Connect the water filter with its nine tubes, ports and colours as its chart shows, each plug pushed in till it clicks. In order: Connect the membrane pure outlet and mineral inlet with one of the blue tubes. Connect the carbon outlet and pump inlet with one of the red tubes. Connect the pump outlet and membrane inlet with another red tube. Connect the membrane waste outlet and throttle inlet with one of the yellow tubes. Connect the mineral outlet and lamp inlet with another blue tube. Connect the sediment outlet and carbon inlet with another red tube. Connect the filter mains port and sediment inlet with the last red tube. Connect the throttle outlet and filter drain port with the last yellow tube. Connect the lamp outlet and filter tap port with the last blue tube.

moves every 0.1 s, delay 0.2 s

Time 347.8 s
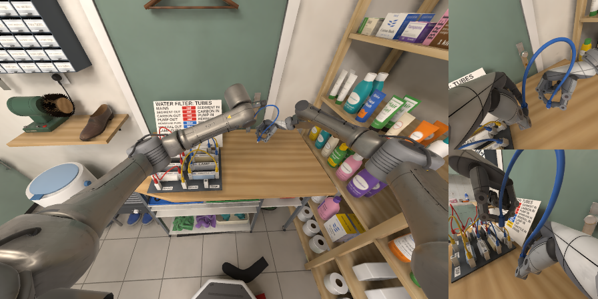C543 R544618403445580475441485579000t518539622i519563623m507548568r489546560e611568313 L527600398526596498500497400001t518461622i519437624m507451568r489453560e441581333 E503543

R448467487500497492500t503526487 L448485458501482494500t504473486e464518486
R444475486500497492500t503526487 L447492458501483494500t504473486e464522482
R441484485500498493500t503526487 L445497457501483494500t504473486e459517480
R440494485500498493500t503526487 L446504458500484494500t504473486e447501481
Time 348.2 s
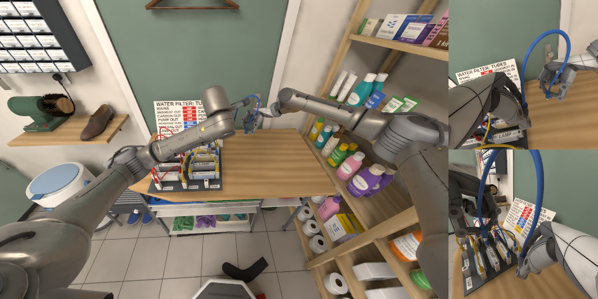C543 R524603398456586473436492577000t518539622i519563623m507548567r489547560e609553318 L506591382535593510527501404001t518461622i519437624m507451568r489453560e424588328 E503543

R441505485500497493500t503527487 L449516460500485494500t504473486e446503475
R447518487500498494500t503527487 L456529465499487494500t504473486e457518467
R460534489500499496500t503526487 L469545474499491496500t504473486e469529462
R475546493500499497500t503526487 L483556484499495498500t504473486e477530463
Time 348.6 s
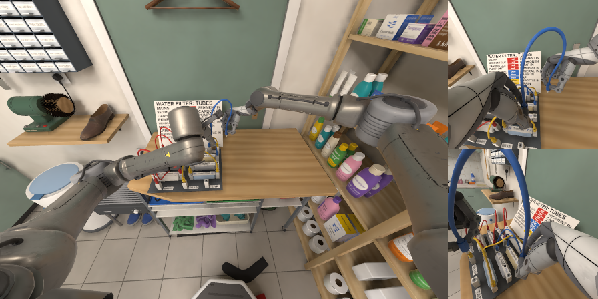C543 R500603393467589470433500574000t518539622i519563623m507548567r489547560e597544325 L485595366541589521548499412001t518461622i519437624m507451568r489453560e404593319 E503543

R490553496t503526487 L494561492t504473486e485528466
R498554498t503526487 L498560496t504473486e491525469
R500549498t503526487 L499557497t504473486e497527469
R500541497t503527487i505475484 L499550497t504473486e500524473
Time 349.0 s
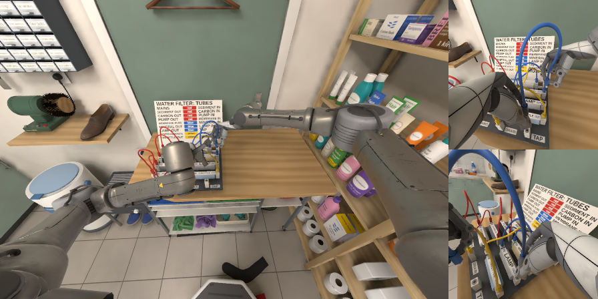C543 R491622390471591469432503573000t518539622i519563623m507548567r489547560e586551329 L478618361542588523553497416001t518461622i519437624m507451568r489453560e394605304 E503543

R500532497t503527487 L500540497t504473486e500517481
R501523499t503527487 L500529498t504473486e500510488
R501515499t503527487 L501519499t504474486e501506492
R501508499t503526487 L501511499t504474486e501503496
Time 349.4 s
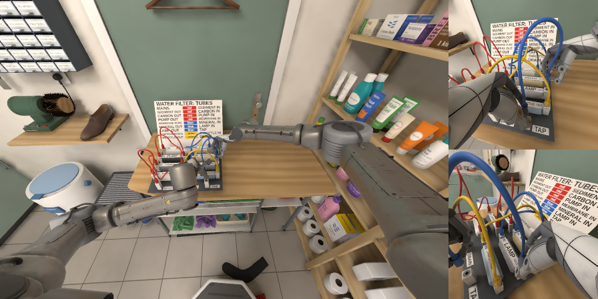C543 R491639390470590469432502573000t518539622i519563623m507548567r489547560e583563328 L478638360542588523553496415000t518461622i519437624m507451568r489453560e392614293 E503543

Rt503526487 Lt504474486
R501500498t503526487 L500501499t504474486
Rt503527487 Lt504474486
Rt503527487 Lt504474486
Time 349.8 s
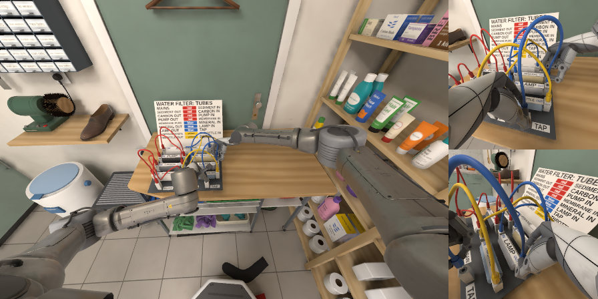C543 R491642390470591470432502573000t518539622i519563623m507548567r489547560e581566328 L478642360542588523553496415001t518461622i519437624m507451568r489453560e392616290 E503543

Rt503526487 Lt504474486
Rt503526487 Lt504474486
R501499499t503526487 L502499499t504474486
R502499499t503527487 Lt504474486
Rt503527487 L502499499t504474486
Rt503526487 Lt504474486
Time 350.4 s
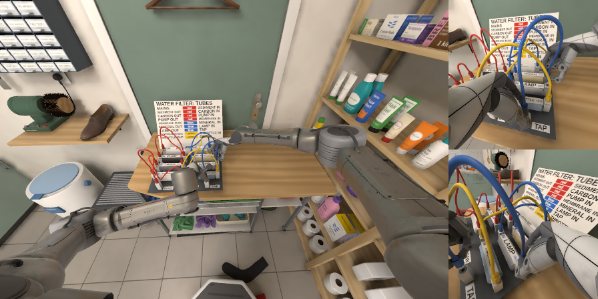C543 R491642390470591470432502573000t518539622i519563623m507548567r489547560e581566328 L478643360542588523553496415000t518461622i519437624m507451568r489453560e392616290 E503543

Rt503526487 Lt504474486
Rt503526487 Lt504474486
Rt503527487 Lt504474486
Rt503527487 Lt504474486
R501500499t503526487 L501500499t504474486
R502502499t503526487 L502502498t504474486
R501503499t503526487 L502504498t504474486
R501503499t503527487 L501504498t504474486
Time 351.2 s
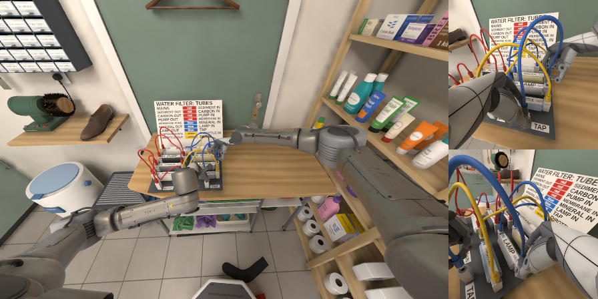C543 R491643391470591470432502573000t518539622i519563623m507548567r489547560e581566328 L478643361542588523553496415000t518461622i519437624m507451568r489453560e393616290 E503543

R501503498t503527487 L500504499t504474486
R501504498t503527487 L500503499t504474486
R501506498t503526487 L501503499t504474486
R501508498t503526487 L501504499t504474486
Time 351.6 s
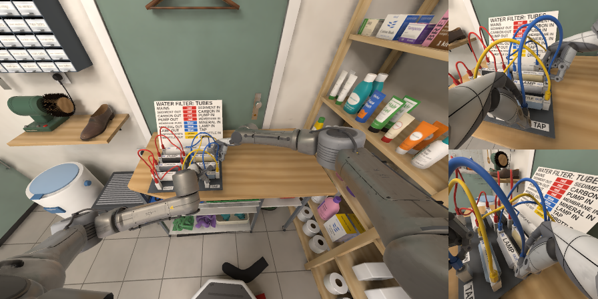C543 R491644391470591470432502573000t518539622i519563623m507548567r489547560e581567328 L479645360542588523553497415000t518461622i519437624m507451568r489453560e393617290 E503543

R501499499t503527487 L501499500t504474487i505525485
Rt503526488 Lt504474487
Rt503526487 L501498499t504474487
Rt503526487 Lt504474486
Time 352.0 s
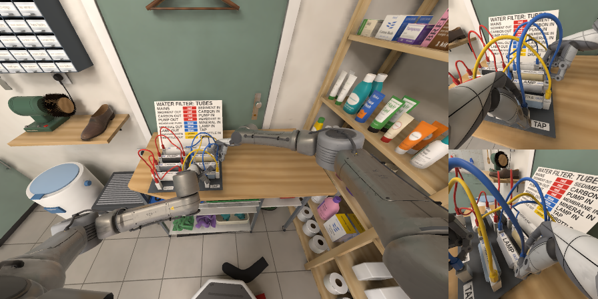C543 R491644391470591470432502573000t518539622i520563623m507548567r489547560e581568328 L479645361542588523553497416000t518460622i519437624m507451568r489453560e393617290 E503543

Rt503527487 Lt504474486
Rt503527487 Lt504474486
Rt503527487 Lt504474487
Rt503526487 Lt504474487
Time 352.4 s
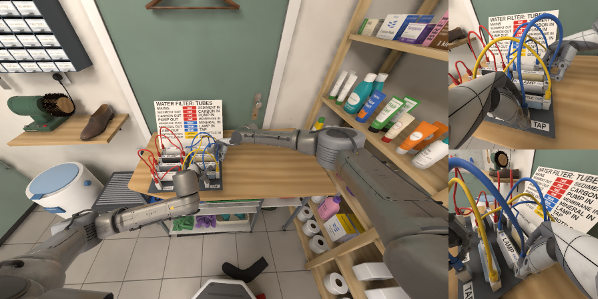C543 R491644391470591470432502573000t518539622i519563623m507548567r489547560e581568327 L479645360542588523553497415000t518461622i519437624m507451568r489453560e393617289 E503543

Rt503526487 Lt504474487
Rt503527487 Lt504474486
Rt503527487 Lt504474486
Rt503527487 Lt504474487
R500499497t503527487 Lt504474487
R500497497t503527487 L501500499t504474487
R500497497497500503500t503527487 L501502499t504474487
R500498497494500506500t503527487 L501503499t504474487
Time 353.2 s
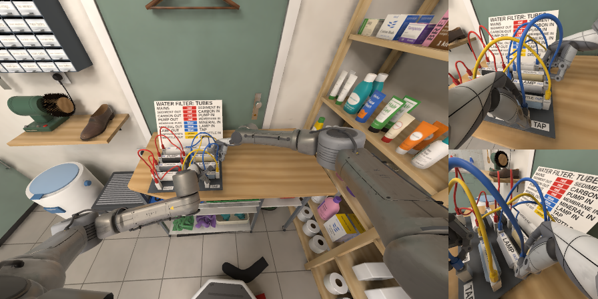C543 R491644391470591470432502573000t518539622i519563623m507548567r489547560e581568327 L479645360542588523553497415000t518461622i519437624m507451568r489453560e393617289 E503543

R501500497494500506500t503526487 L501503499t504474487
R501501498t503526487 Lt504474487
R501502499t503527487 Lt504474487
R500503500t503527487 Lt504474487
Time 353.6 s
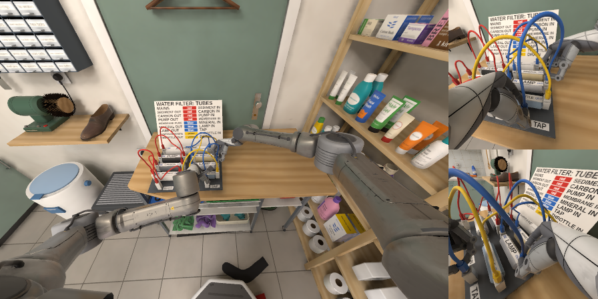C543 R491644390464586464432503573000t518539622i519563623m507548567r489547560e581571327 L479646361542588523553497415000t518461622i519437624m507451568r489453560e393618289 E503543

R501504499t503527487 Lt504474487
R501499499t503526487 L500499500t504474487
Rt503526487 Lt504474487
R500499499t503527487 Lt504474487
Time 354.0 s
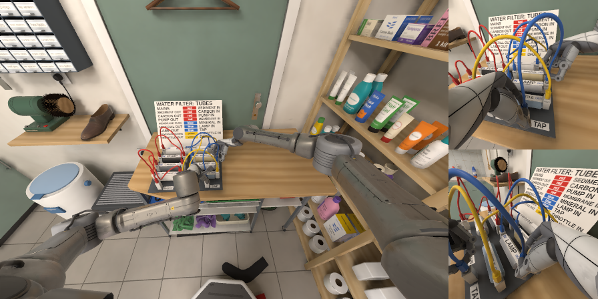C543 R491644391464586464432502573000t518539622i519563623m507548567r489547560e580573327 L479646361542588523553497416000t518461622i519437624m507451568r489453560e393618289 E503543

Rt503527487 Lt504474487
Rt503527487 Lt504474487
Rt503527487 Lt504474487
Rt503527487 Lt504474487
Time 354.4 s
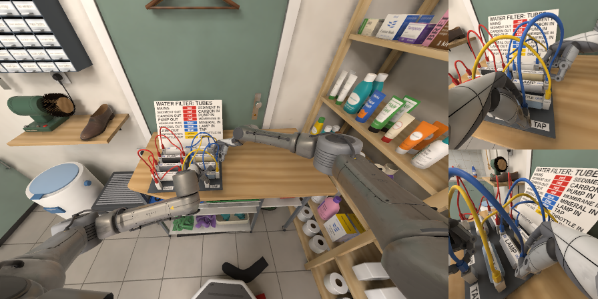C543 R491644390464586464432503573000t518539622i519563623m507548567r489547560e581572326 L478646360542588523553496415001t518461622i519437624m507451568r489453560e393617289 E503543

Rt503527487 Lt504474487
Rt503527487 Lt504474487
R501501499t503527487 Lt504474487
R501502499t503527487 Lt504474487
R500503498t503527487 L501500499t504474487
Rt503526487 Lt504474487
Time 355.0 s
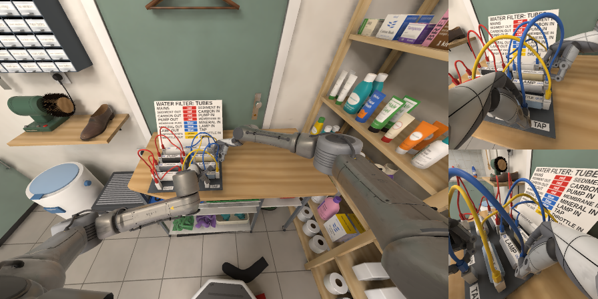C543 R491644390464586464432503573000t518539622i519563623m507548567r489547560e581572326 L478646361542588523553496415001t518461622i519437624m507451568r489453560e393617289 E503543

R500502498t503526487 Lt504474487
R500502498t503526487 Lt504474487
Rt503527487 Lt504474487
R500502498t503527487 Lt504474487
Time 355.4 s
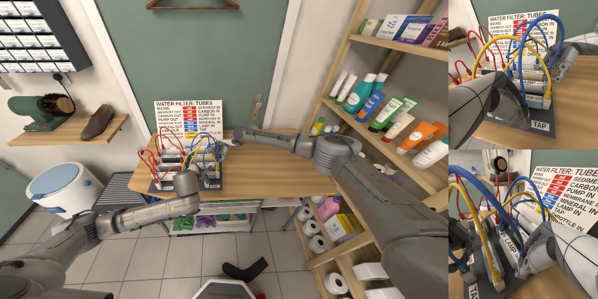C543 R491645390464586464432502573000t518539622i519563623m507548567r489547560e580573326 L479646361542588523553497416001t518461622i519437624m507451568r489453560e393618289 E503543

Rt503526487 Lt504474487
R500500497t503526487 Lt504474487
R500500498t503526487 Lt503474487
Rt503526487 Lt503474487
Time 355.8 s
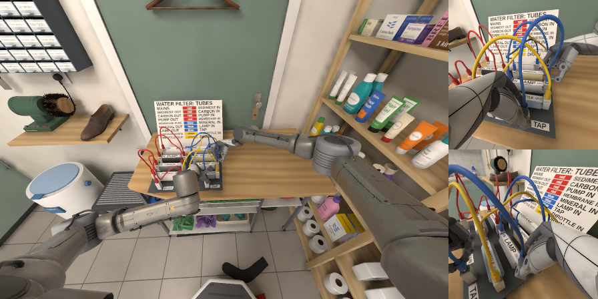C543 R491645391464586464432502573000t518539622i519563623m507548567r489547560e580573327 L479646361542588523553497415001t518461622i519437624m507451568r489453560e393618289 E503543

R501499497t503527487 Lt503474487
R500499496t503527487 Lt503474487
R500501497t503526487 Lt503474487
Rt503526487 Lt503474487
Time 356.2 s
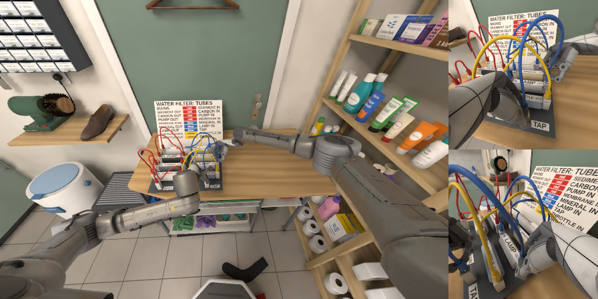C543 R491645390464586464432503573000t518539622i519563623m507548567r489547560e580573326 L479646361542588523553497415001t518461622i519437624m507451568r489453560e393617289 E503543

R500502498t503526487 Lt503474487
R500503498t503526487 Lt503474487i505525484
R501502498t503526487 Lt503474487
R499499498t503526487 Lt503474487
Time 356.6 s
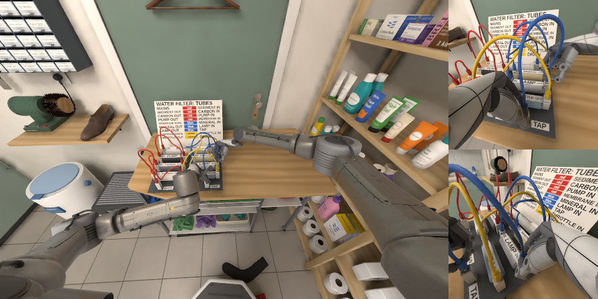C543 R491645390464586464432502573000t518539622i519563623m507548567r489547560e580573326 L479646361542588523553497415001t518461622i519437624m507451568r489453560e393617289 E503543

R499500498t503526487 Lt504474487
R499501498t503526487 Lt503474487
R500503498t503527487 Lt503474487
R500504498t503527487 Lt503474487
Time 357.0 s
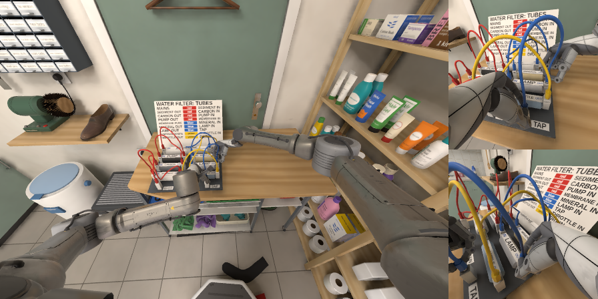C543 R491646390464586464432503573000t518539622i519563623m507548567r489547560e580574326 L479646361542588523553496415000t518461622i520437624m507451568r489453560e393618289 E503543

R500504498t503526487 Lt503474487
R500505498t503526487 Lt503474487
R500506498500500499500t503526487 Lt504474487
R500506497t503526488 Lt504474487
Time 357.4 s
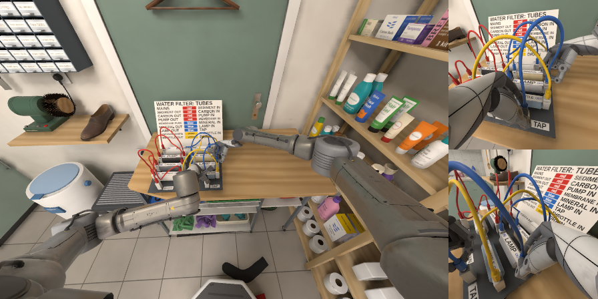C543 R491646391464586464432502573000t518539622i519563623m507548567r489547560e579574326 L479646361542588523553497416000t518461622i520437624m507451568r489453560e393618289 E503543

R500506497t503526488 Lt504474487
R501507498t503526488 Lt504474487
Rt504527488 Lt504474487
R501507497500500499500t504527488 Lt504474487
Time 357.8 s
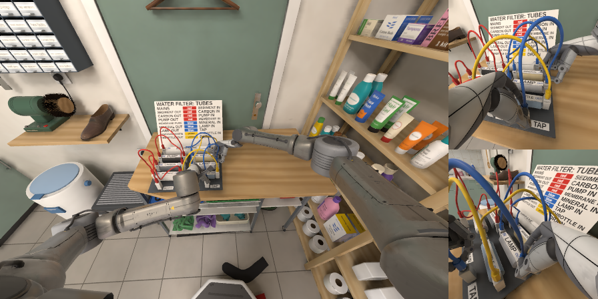C543 R491647391465587464432503573001t518539621i520563623m507548567r489547560e579574327 L479646361542588523553497415000t518461622i520437624m507451568r489453560e393618290 E503543

Rt504527488 Lt504474487
R501505498t504527488 Lt504474487
R501505498t504527487 Lt504474487
R501506498t504527488 Lt504474487
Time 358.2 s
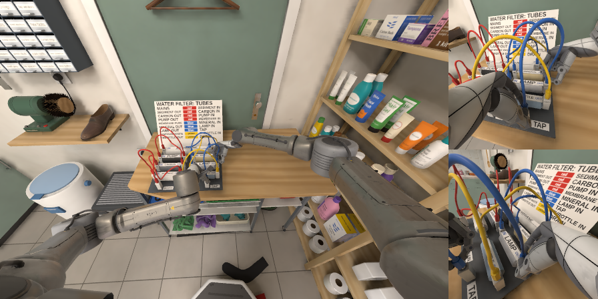C543 R491648390466587465432503573000t518539622i520563623m507548567r489547560e579574326 L479646361542588523553496415000t518461622i520437624m507451568r489453560e393618289 E503543

R501507498t504527488 Lt504474487
Rt504527488 Lt504474487
R500500499500500500500t504527488 Lt504474487
Rt504527488 Lt504474487
R500500499t504527487 Lt504474487
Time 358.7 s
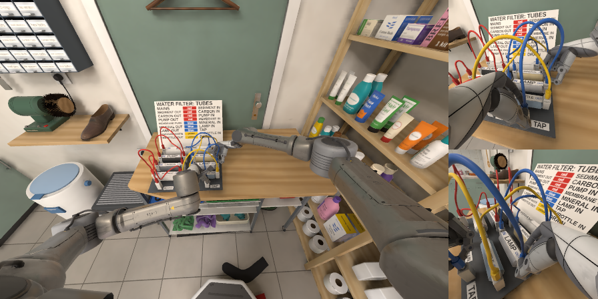C542 R491648391466587465432503573001t518539622i520563623m507548567r489547560e579575327 L479646361542588523553497415000t518461622i520437624m507451568r489453560e393618290 E503543

Rt504527487 Lt504474487
Rt504527487 Lt504474487
Rt504527487 L500501499t504474487
Rt504527487 L500505499
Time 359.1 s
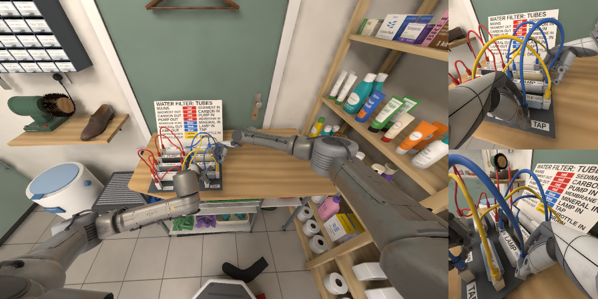C543 R491647390466587465432503573001t518539622i520563623m507548567r489547560e579574326 L479646361542588523553496415000t518461622i520437624m507451568r489453560e393617289 E503543

Rt504527487 L500508499
Rt504527487 L501509500
Rt504527487 L501509500
Rt504527487 L500511500
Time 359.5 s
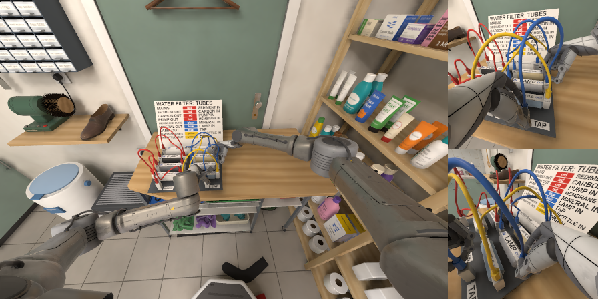C543 R491648391466587465432503573001t518539622i520563623m507548567r489547560e579574326 L479647361542588523553497415000t518461621i520437624m507451568r489453560e393618289 E503543

Rt504527487 L500511499
Rt504527487 Lt503474489
Rt504527487 Lt503474488i504525484
Rt504527487 Lt503474488
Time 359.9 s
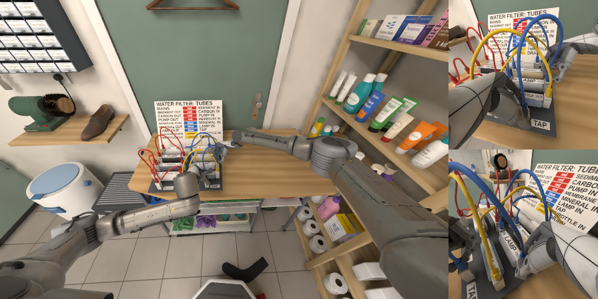C542 R491648391466587465432503573001t518539622i520563623m507548567r489547560e579575327 L478649361542588523553497415001t518461621i520437623m507451568r489453560e393619288 E503543

Rt504527487 Lt503474488
Rt502514495i502487494 L501505499t501486495i502514493
Rt500499500i500499500 L501502499t500499500i500501500
Ri500501500 L501500499t500501500i500499500
Lt500501500
Rt500500499i500501500 Lt500501500i500499500
